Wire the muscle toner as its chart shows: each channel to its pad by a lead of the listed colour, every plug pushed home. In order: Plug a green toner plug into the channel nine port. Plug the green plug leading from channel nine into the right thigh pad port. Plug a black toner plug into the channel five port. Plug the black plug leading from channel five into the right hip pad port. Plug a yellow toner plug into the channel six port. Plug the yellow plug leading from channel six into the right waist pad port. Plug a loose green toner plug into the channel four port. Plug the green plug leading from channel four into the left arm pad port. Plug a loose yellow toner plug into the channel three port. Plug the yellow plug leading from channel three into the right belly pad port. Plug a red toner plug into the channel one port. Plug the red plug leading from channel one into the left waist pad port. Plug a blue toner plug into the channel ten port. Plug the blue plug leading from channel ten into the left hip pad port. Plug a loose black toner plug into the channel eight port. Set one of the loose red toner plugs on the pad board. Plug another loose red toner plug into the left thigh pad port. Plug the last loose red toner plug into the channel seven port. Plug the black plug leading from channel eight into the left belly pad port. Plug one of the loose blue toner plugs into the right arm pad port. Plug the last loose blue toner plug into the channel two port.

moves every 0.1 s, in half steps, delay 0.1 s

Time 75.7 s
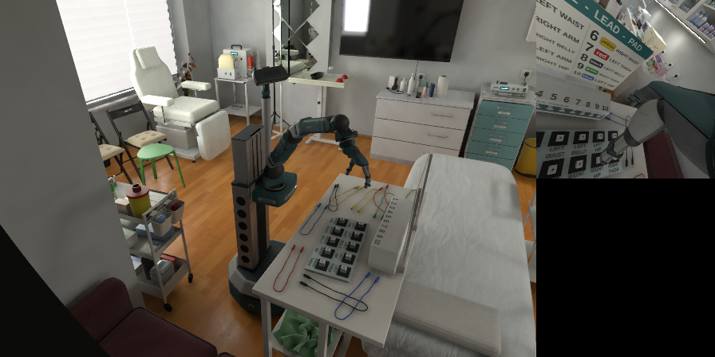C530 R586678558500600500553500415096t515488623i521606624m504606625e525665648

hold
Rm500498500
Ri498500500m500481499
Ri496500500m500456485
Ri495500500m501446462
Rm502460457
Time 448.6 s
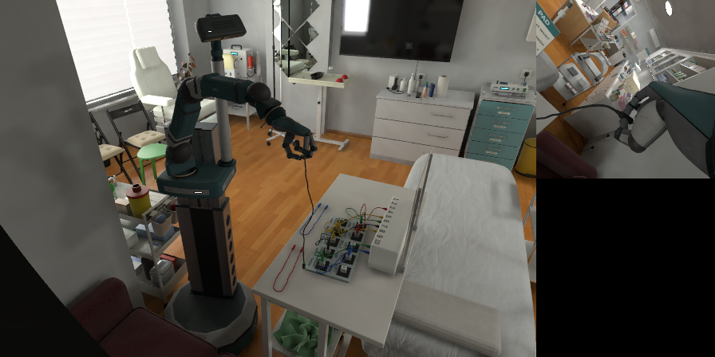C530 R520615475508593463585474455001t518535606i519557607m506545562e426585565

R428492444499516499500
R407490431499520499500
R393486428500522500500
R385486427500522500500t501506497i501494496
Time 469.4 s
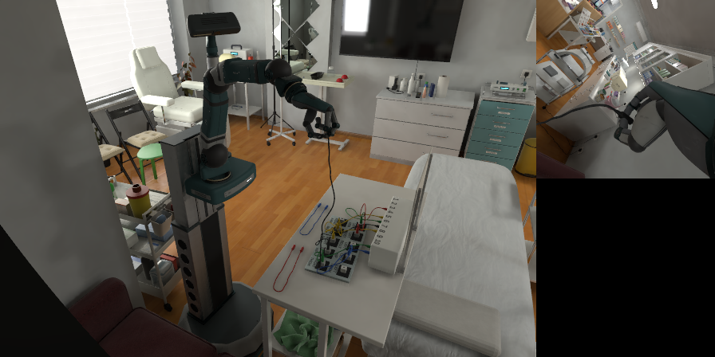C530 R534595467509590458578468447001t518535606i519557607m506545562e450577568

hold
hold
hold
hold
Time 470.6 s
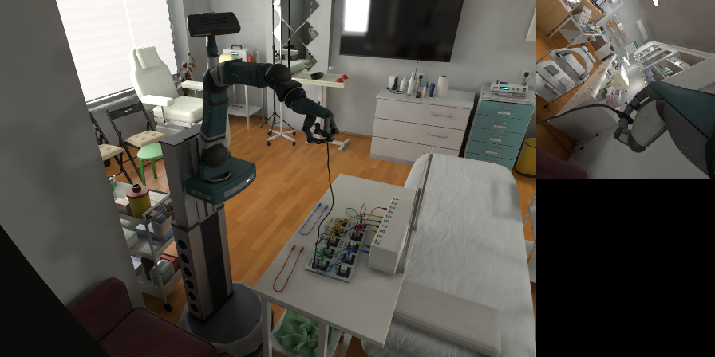C530 R533603466507591460578470446001t518535606i519557607m506545562e449577568

R492588498510504503500
R492590498509504505500
R495590497509502505500
R500588500509502505500
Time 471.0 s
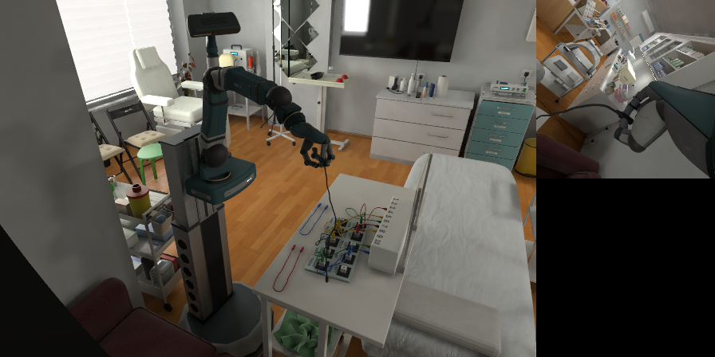C530 R531622466504594466578476442001t518535606i519557607m506545562e450577567

R512586503509500505500
R524580507509498505500
R535574511507496504500
R544568516507494504500
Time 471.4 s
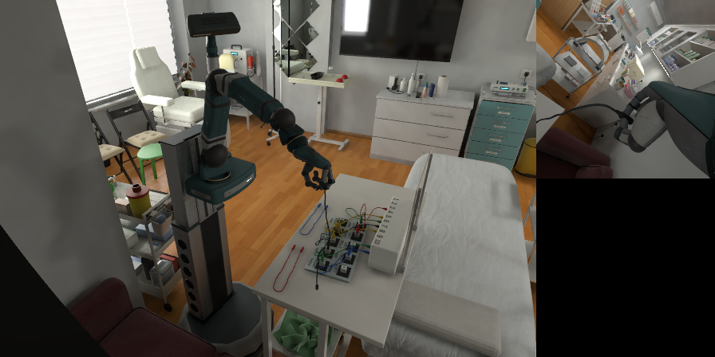C530 R534640467501596472579482441001t518535606i519557607m506545562e454579563

R549564519505492503500
R551562520505492503500
R551564520505492503500
R553564517506494501500
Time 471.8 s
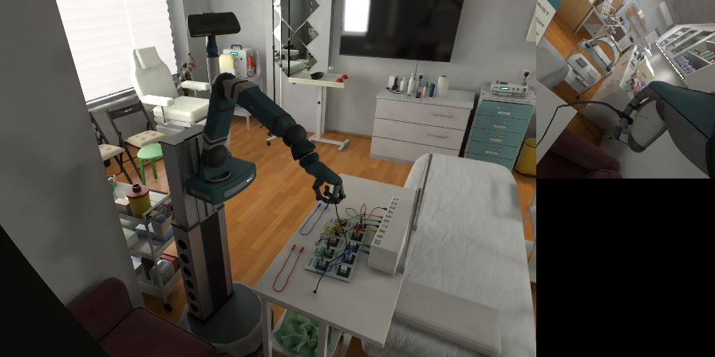C530 R544654471499597476583487445001t518535606i519557607m506545562e461582558

R554566515506494501500
R555568513503494502500
R556568511503494502500
R555570509504494500500i501493496
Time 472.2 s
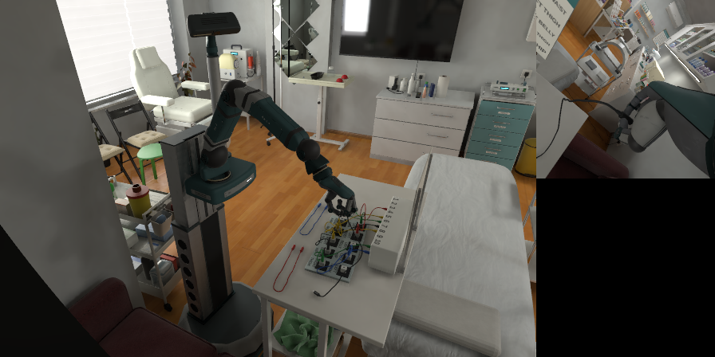C530 R556668474499598480585490449001t518535606i519557607m506545562e471588552

R556572507504496500500t500505498i501494497
R556572507504496500500t500507497i501493496
R555572509502494501500t501508496i502492495
R553572512502494501500t501510496i502491495
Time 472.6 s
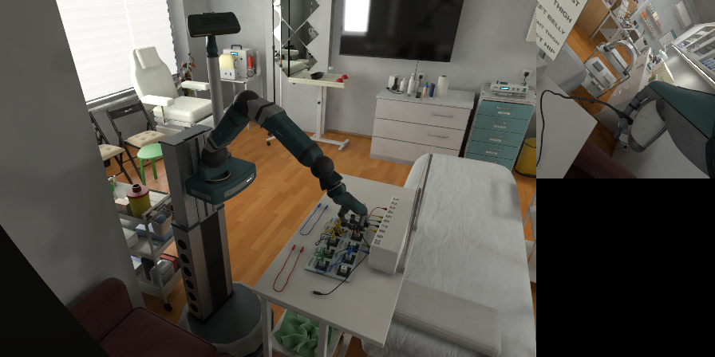C530 R567684475498599483587493451001t518535606i519557607m506545562e481597546

R552574514503494502500t501511495i502490494
R549574515503494502500t501512494i502489493
R548576516502494501500t501512494i502488493
R545576519502494501500
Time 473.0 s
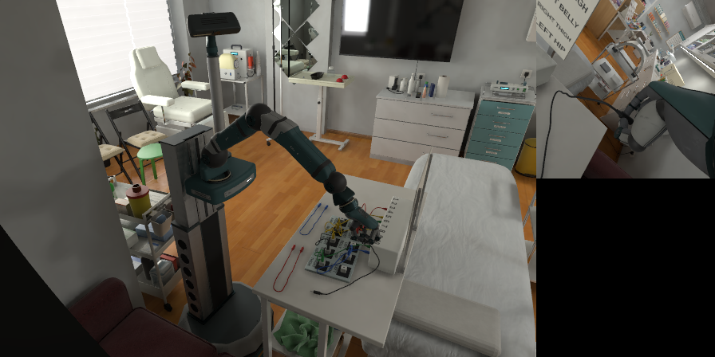C530 R578700478497599485589496455001t518535606i519557607m506545562e491609542

R540578519502494504500
R539578516502494504500
R532580512t501511495i500490494
R525582505502498501500t502512494i500489493
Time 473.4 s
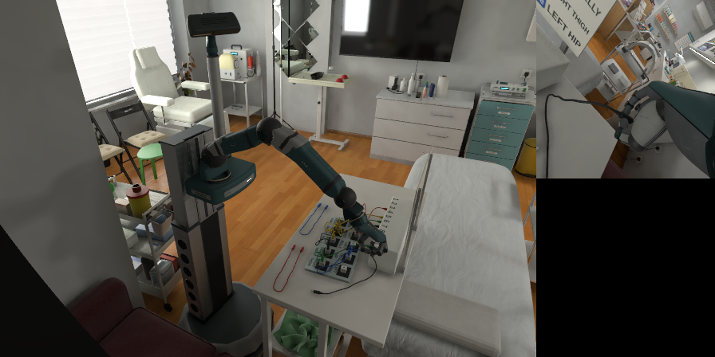C530 R587717481495599487591499459000t518535606i521556607m506545562e500622540

R515580497
R508580491t502511495i501490494
R504578486498502499500t502510495
R498578483t501509496i498492495
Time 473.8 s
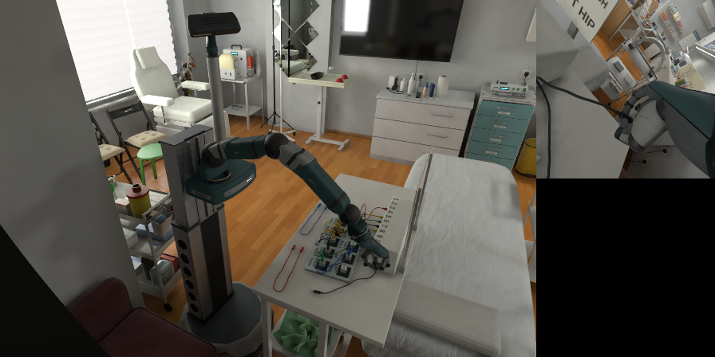C530 R589734480494599487591501459000t518535606i523556607m506545562e504636537

R491574479498504499500t501507497i497493496
R485568475501506498500t502506498i498494497
R479560472500506500500t502505498i501495498
R473554471498506499500
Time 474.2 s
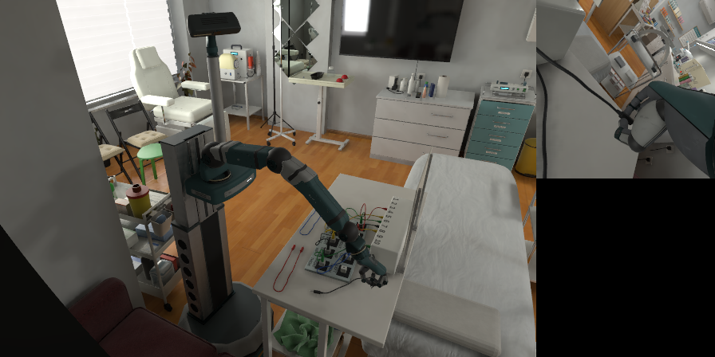C530 R587749475494599488590501456001t518535607i519557607m506545562e505648533

R471548470498506499500i501495497
R469546470500506500500t500506497
R472544472500506500500
R476544477500504500500
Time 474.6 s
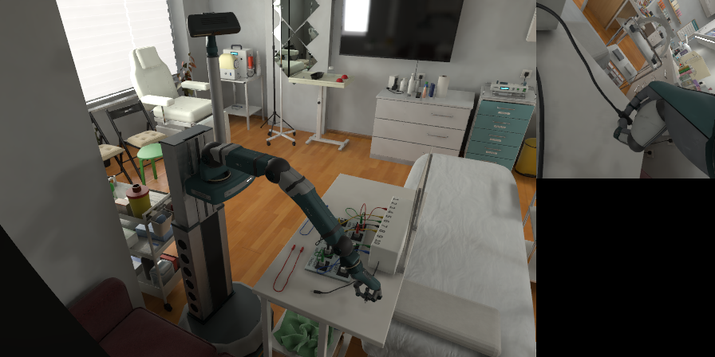C530 R581760469493599488588500452001t519535607i519557607m506545562e503655530

R484538484500504500500
R489530491
R496518495
R498506499498500499500
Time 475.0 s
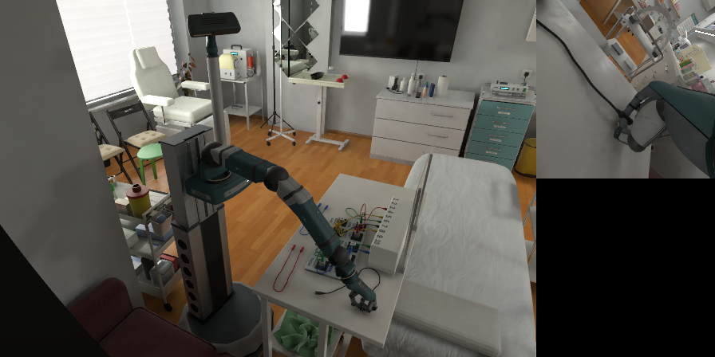C530 R578767466493599488587501450001t519535607i519557607m506545562e502661528

Ri501494497
R500502500i501495498
hold
Rt500507497i501493497
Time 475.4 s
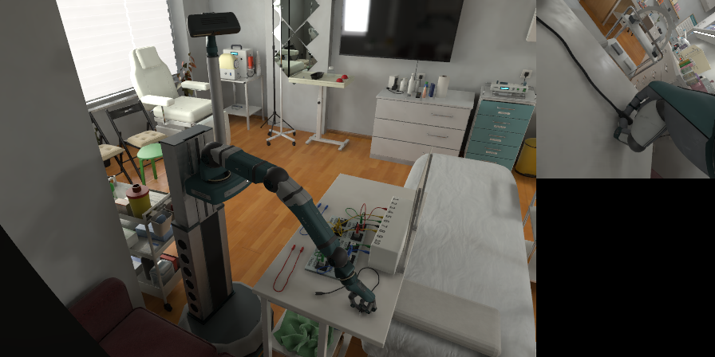C530 R578767466493599488587500450001t519535606i519557607m506545562e502661528

Rt500508496i501492496
Rt500506497i501494497
Rt500502499i500498499
Rt500498500i500501500
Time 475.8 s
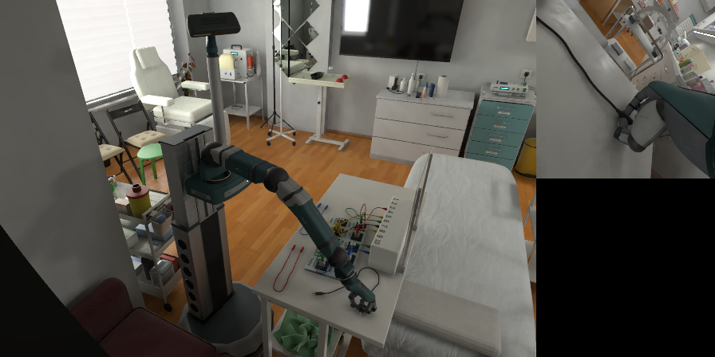C530 R578767466493599488587500450001t519535606i519557607m506545562e502661528

Rt501496501i500504500
Rt500494502i499507500m500500501
Rt499493501i499509500m500499505
Rt498493501m500499506
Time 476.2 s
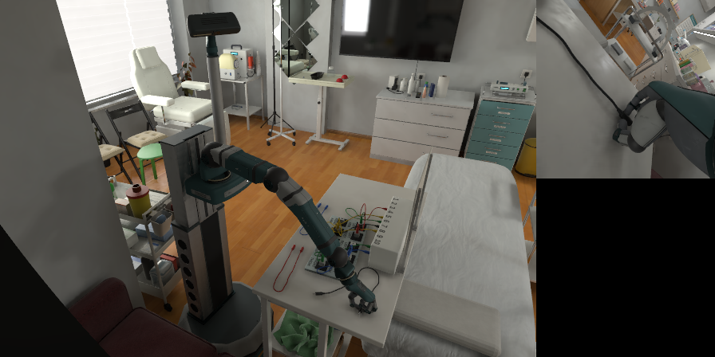C530 R578767466493599488587500450008t519531607i518562607m506545563e502661528

Rt498494500i499502501m500500506
R500496500t499496500i500500501m500500506
R500480500499498502500t500499500i500501501m500499506
R501464498495492501500t500504499i500499499m500499503
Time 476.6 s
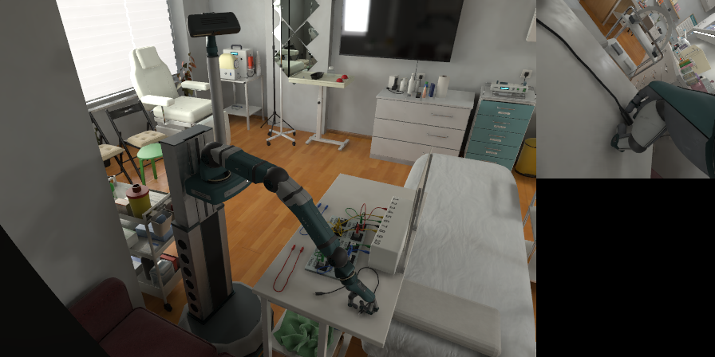C530 R578767466493599488587500450015t517524607i517566608m506544570e502660528

R500462500481476505500t501507498i501496498m500500498
R501470503467460509500t500501500i500499500m500500501
R502478501462456510500t500501500i500499500m500500501
R502482501463460511500t500499501i499502501m500500502
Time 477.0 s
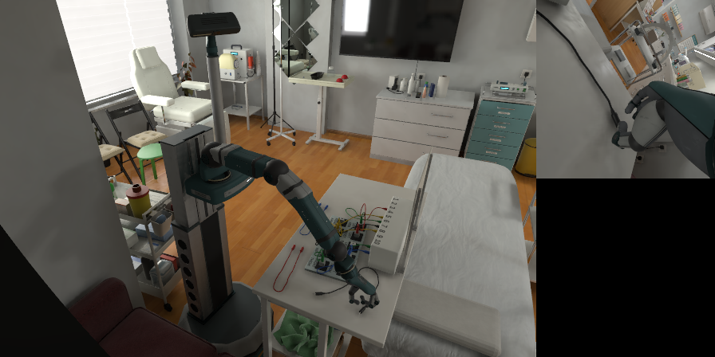C530 R578760466493595469595497470010t517528606i518565607m506543573e502651529

R500486500471468511500
R500490500480478507500
R500496500489490503500
hold
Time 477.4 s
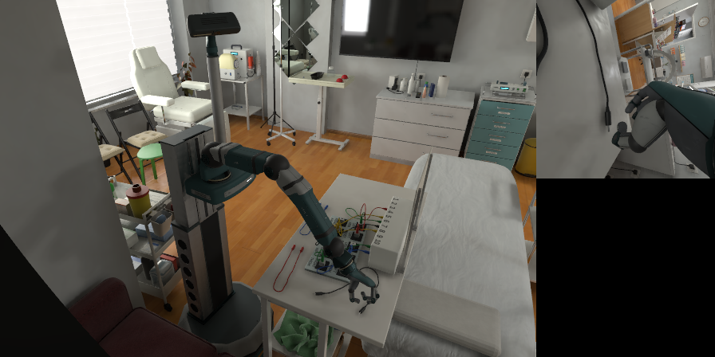C530 R579757465495587451600500490011t517528606i517566608m506543574e503648530

R500498500500500500500
hold
hold
R499500497503502499500t500501500i500499500
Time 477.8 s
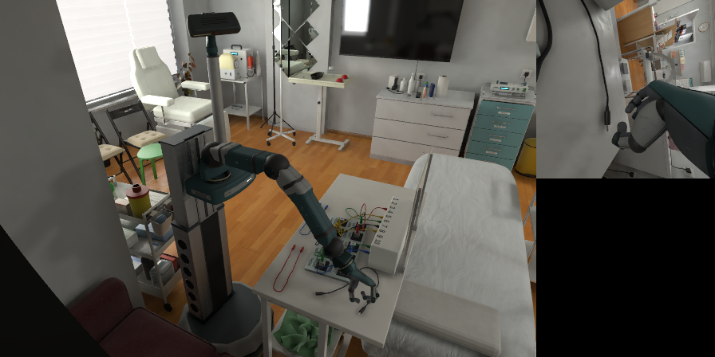C530 R579756465496587450600500491011t517528606i517566608m506543574e503648530

R500502496512512495500t500502499i500498499
R501504491524526491500t501504499i501496499m500500498
R500506488535540488500t500501500i500499500m499500500
R501508487541548485500t500502499i500498499m500500499
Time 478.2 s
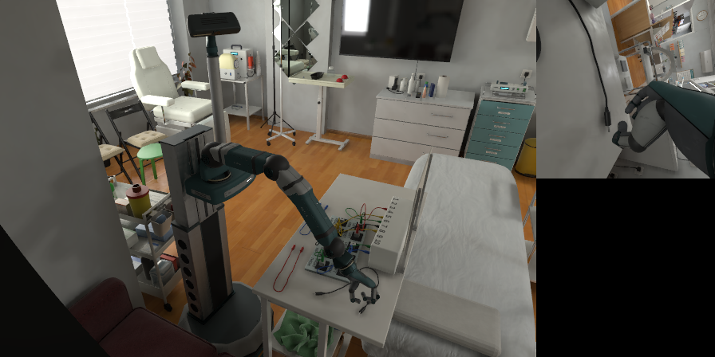C530 R579757464494592462597497477007t518531606i518564607m506543573e502651529

R501506487540550484500t500499501i500501501m500500501
R500506488535544488500m500500501
R501504491526534492500
R500504493518524492500
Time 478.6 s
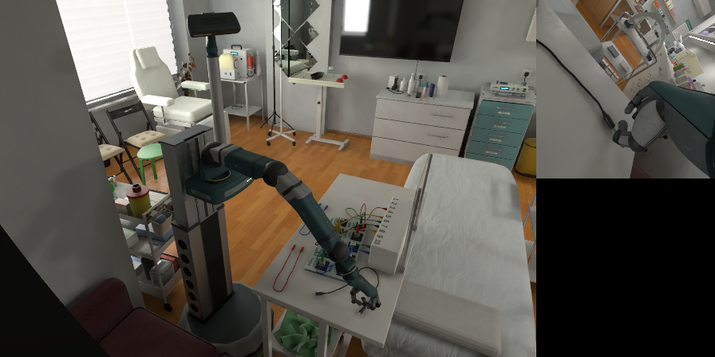C530 R579759463495599490584499445008t518530607i518564608m506543574e501656527

R500502496509514496500
hold
hold
hold
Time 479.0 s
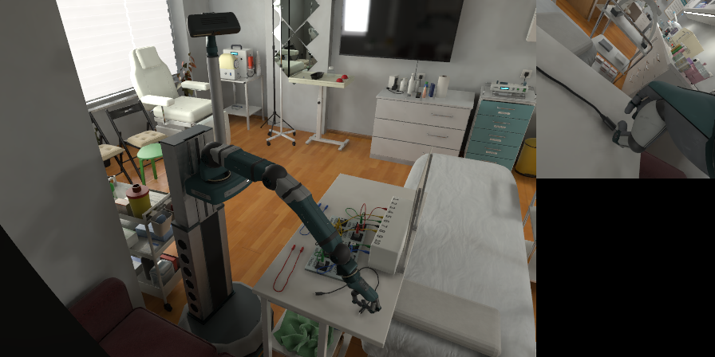C530 R579759462497600497579500438008t518530607i518564608m506543574e501657527

R500518512506510494500
R501538522511520488500
R502546517509516492500
R501536505505508496500t500505500i500495500
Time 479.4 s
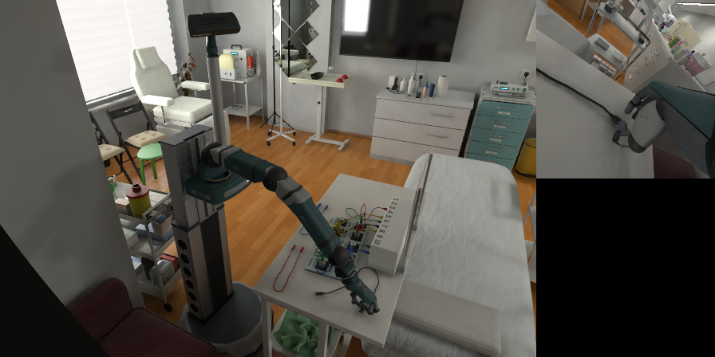C530 R580766465502600503572500431008t518530607i518564608m506543574e501661528

R499522502
R500508500i500495500
Ri501495500
Rt500499500i500498500
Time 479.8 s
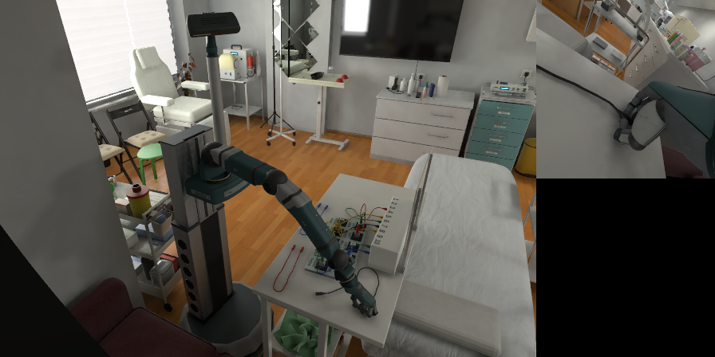C530 R580768465504600503571500430001t518534607i518559608m506543574e501663528

Rt500498499i500499499
Rt500501498i500498498m500500498
Rt501503498i501496498m500500497
R497502501m500500497
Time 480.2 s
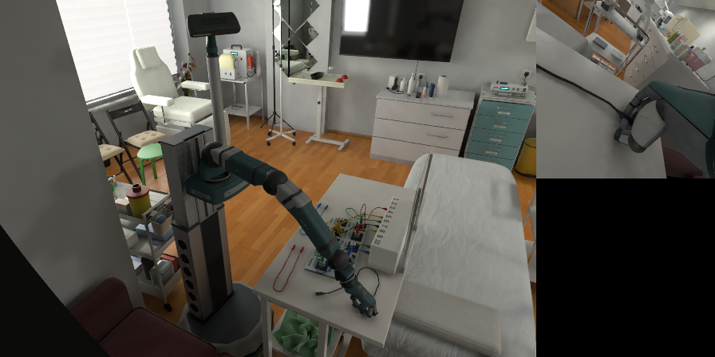C530 R580768465504600503571500430001t518534605i519558606m506543572e501663528

R495488497t501504499i501496500m500500497
R494474490t500504499m500500497
R489480475500504500500t500505499i500495499m500500497
R484500468500506500500m500500497
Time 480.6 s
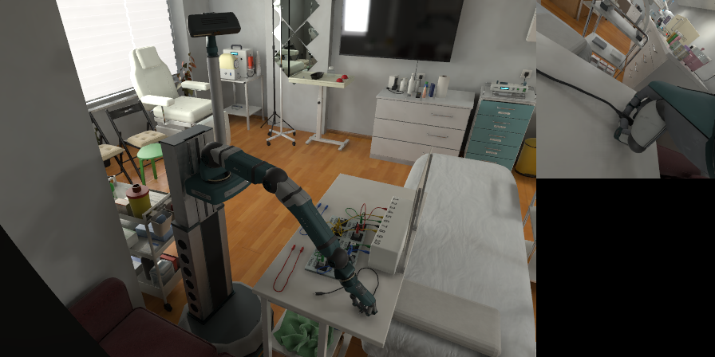C530 R578765463503600503571500429001t518535606i519557608m506543568e500661527

R488518477t501506498i501495498m500500497
R496524491t501504498i501496498
R499516497t500501499i500498499m500500501
R498506499499498502500t500499500i499501500m500500502
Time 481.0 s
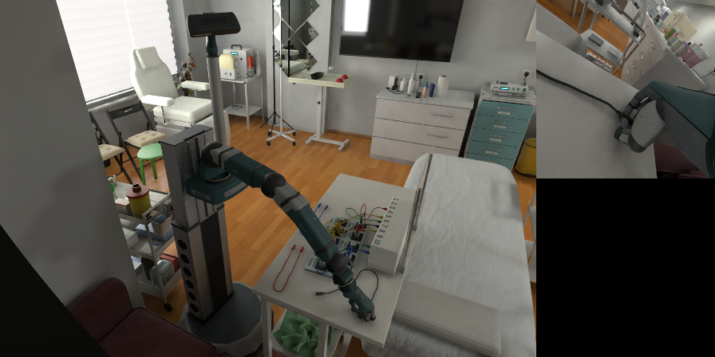C530 R577768460503600503569500428001t518534606i519557607m506543566e499665526

R500506500492484507500t500499500i500502500
R500506500482470515500
R502506501475456520500i500501501
R501506503469450521500
